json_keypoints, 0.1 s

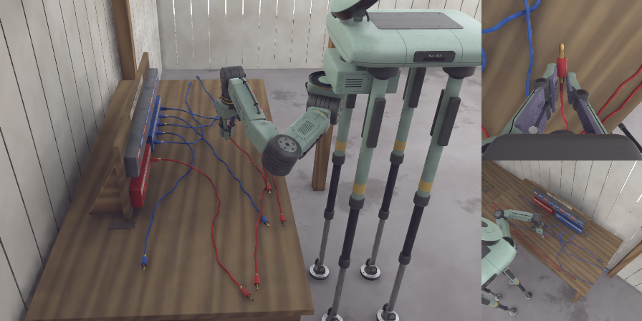R 564 -56 68, 7 -17 -98, -84 -54 4, 12. Base. Camera 605 1427 938, -5 -83 -56, -100 5 1
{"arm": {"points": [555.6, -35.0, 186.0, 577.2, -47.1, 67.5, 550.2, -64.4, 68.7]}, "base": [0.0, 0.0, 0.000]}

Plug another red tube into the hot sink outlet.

{"arm": {"points": [590.5, 8.6, 192.2, 611.1, -0.3, 73.9, 597.2, -14.7, 74.3]}, "base": [-0.1, 0.0, 0.000]}
